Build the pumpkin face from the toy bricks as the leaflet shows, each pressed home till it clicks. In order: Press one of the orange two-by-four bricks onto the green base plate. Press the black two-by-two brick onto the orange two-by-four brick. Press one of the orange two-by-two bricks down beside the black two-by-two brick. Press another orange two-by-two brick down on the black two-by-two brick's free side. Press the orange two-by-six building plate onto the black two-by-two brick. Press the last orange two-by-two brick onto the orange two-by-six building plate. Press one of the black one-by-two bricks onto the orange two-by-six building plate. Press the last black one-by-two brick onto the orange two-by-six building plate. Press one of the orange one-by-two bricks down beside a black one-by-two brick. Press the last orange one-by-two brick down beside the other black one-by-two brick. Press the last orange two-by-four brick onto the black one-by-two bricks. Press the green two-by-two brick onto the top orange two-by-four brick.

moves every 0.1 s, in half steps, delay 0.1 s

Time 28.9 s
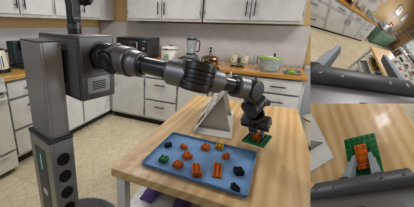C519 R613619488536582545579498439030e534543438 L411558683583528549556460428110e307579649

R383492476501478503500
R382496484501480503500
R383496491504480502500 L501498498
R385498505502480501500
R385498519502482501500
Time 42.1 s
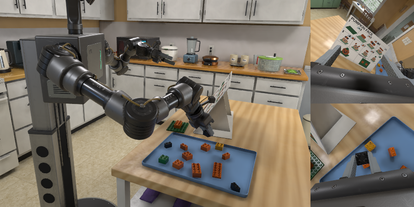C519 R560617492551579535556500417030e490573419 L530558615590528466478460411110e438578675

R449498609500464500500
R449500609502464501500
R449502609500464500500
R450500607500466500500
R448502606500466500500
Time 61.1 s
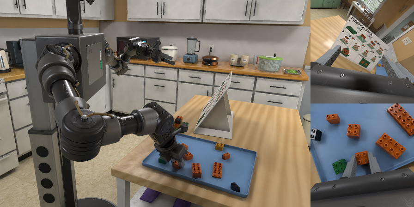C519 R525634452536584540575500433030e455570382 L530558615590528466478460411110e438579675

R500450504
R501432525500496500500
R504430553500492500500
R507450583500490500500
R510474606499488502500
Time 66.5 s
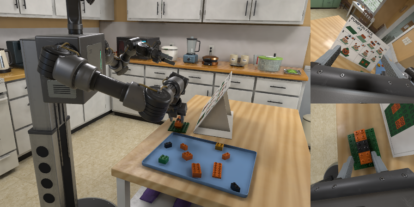C519 R531624540517584551595500468048e500570447 L530558615590528466478460411110e438578675

R525454423500498500500
R533484403
R535500393
R536502391
R534504395
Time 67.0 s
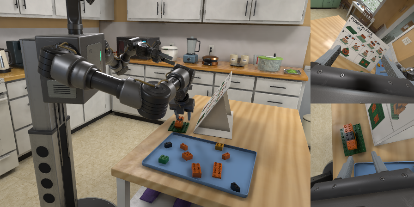C519 R538614520517584551595500469048e499562431 L530558615590528466478460411110e438579675

R534504395500498500500
R537506394
R538506392
R534506395
R534508395500498500500
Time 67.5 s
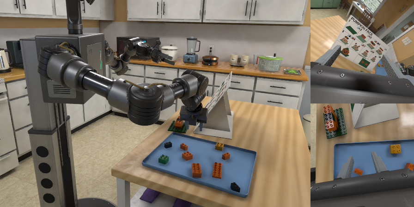C519 R547615492517584552595500469048e492560415 L530558615590528466478460411110e438579675

R535510393
R535510393
R534510395
R533514396
R531520406
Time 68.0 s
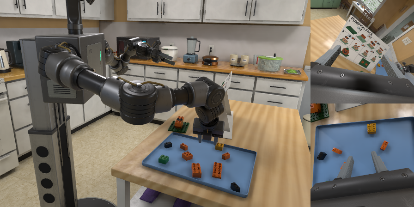C519 R556618464516584552596500470048e488556407 L530558615590528466478460411110e438579675

R525524423
R517528450
R510526474e510498511
R504518491e505496504
Re503496499
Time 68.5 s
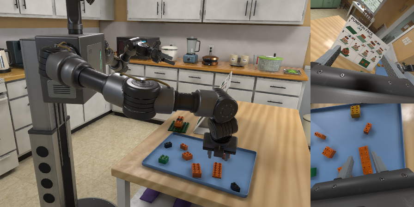C519 R562624447516584552596500470048e490553409 L530558615590528466478460411110e438578675

R498500499500500500500
hold
R500500500
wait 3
R499500502
hold
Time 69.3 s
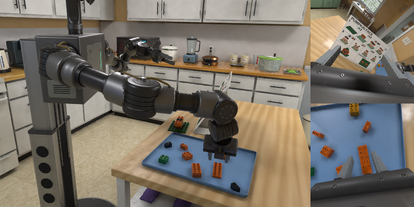C519 R562625447516584552596500471048e490553409 L530558615590528466478460411110e438579675

hold
hold
R501514498
R503528499
R503538499
R503540499
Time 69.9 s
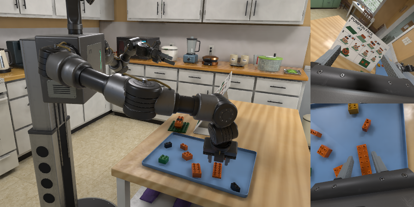C519 R562628447516584552596500471048e491554410 L530558615590528466478460411110e438579675

R501532498
R500522500
hold
hold
hold
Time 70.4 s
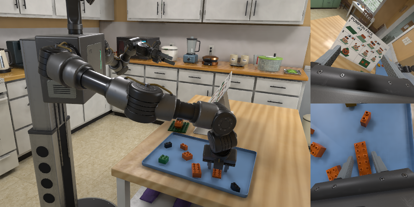C519 R562635447516584552596500471048e492558413 L530558615590528466478460411110e438578675

R500500500500500500460
R500500500500500500460
R500500500500500500460
R500500500500500500460
R498500499500500500468
hold
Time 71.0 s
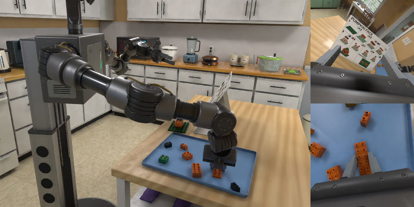C519 R562635447516584552596500471031e492558413 L530558615590528466478460411110e438579675

hold
hold
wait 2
R500476500
R500452504
R494432522
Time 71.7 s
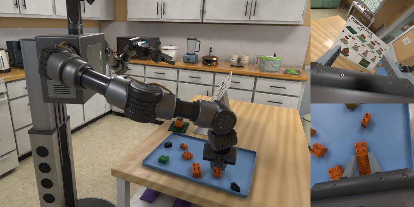C519 R563631447516584552596500470031e491557412 L530558615590528466478460411110e438579675

R485430546
R478446574500500500500
R473472595
R470488605
R471490608
